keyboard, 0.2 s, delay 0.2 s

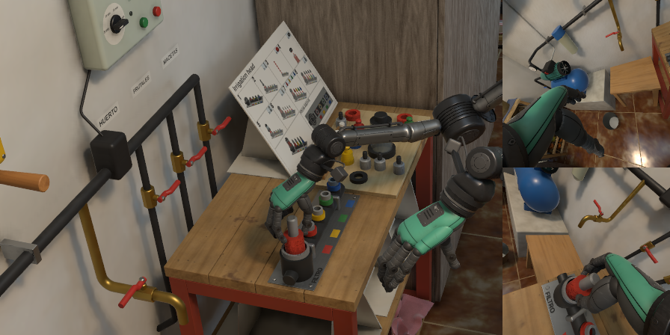R -32 1098 1430, 0 100 -7, -95 -2 -31, 35, tips 15 21 124, 24 70 125, 6 70 126, -10 43 56, -22 42 51. L 178 895 1040, 0 100 0, 99 0 15, 96, tips 15 12 123, 21 -106 124, 4 -106 125, -13 -107 122, -28 -104 102. Base. Camera 1970, -6 54 84, 99 11 0

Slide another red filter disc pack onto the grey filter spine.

R> r1 x14 thumb -1 -11 2 index 1 7 1 middle 0 5 1
